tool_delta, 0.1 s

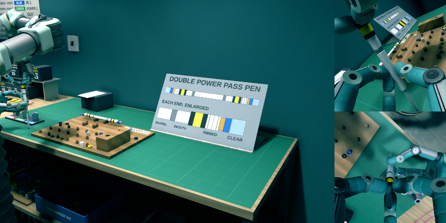R -565 261 1217, 1 100 1, -92 0 38, 9, tips 0 -13 132, 11 6 133, -10 6 132. L -569 336 1223, 100 1 2, 2 -1 -100, 5, tips 0 16 147, 6 -6 144, -5 -6 143. Base. Camera 446, 0 29 96, 100 0 0

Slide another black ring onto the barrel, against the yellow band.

R499500499500500500498t500501500i500499500m501499500 L497500500500499500495t502478487i487512490m509513492 B500500500
